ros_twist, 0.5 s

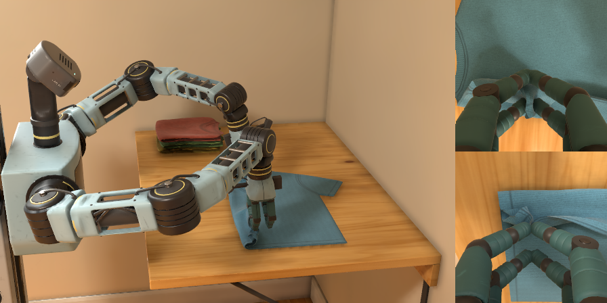R 556 -124 47, 7 0 -100, 1 100 0, 0, tips 18 -7 129, 19 7 129, -19 6 129, -19 -5 129. L 583 129 81, 29 1 -96, 5 -100 0, 0, tips 19 3 131, 19 -5 133, -19 -8 129, -19 8 129. Base. Camera 223 -1475 835, 16 90 -39, 98 -17 1

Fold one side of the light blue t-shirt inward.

right_twist: {linear: {x: 0.032, y: -0.003, z: -0.028}, angular: {x: 0.00, y: 0.21, z: 0.00}}
right_gripper: {position: 0.000}
right_thumb: {thumb_x: 0.000, thumb_y: 0.000, thumb_z: 0.000}
right_index: {index_x: 0.000, index_y: 0.000, index_z: 0.000}
right_middle: {middle_x: 0.000, middle_y: 0.000, middle_z: 0.000}
right_ring: {ring_x: 0.000, ring_y: 0.000, ring_z: 0.000}
left_twist: {linear: {x: 0.057, y: 0.002, z: -0.066}, angular: {x: 0.00, y: 0.15, z: -0.06}}
left_gripper: {position: 0.000}
left_thumb: {thumb_x: 0.000, thumb_y: 0.000, thumb_z: 0.000}
left_index: {index_x: 0.000, index_y: 0.000, index_z: 0.000}
left_middle: {middle_x: 0.000, middle_y: 0.000, middle_z: 0.000}
left_ring: {ring_x: 0.000, ring_y: 0.000, ring_z: 0.000}
cmd_vel: {linear: {x: 0.000, y: 0.000}, angular: {z: 0.000}}
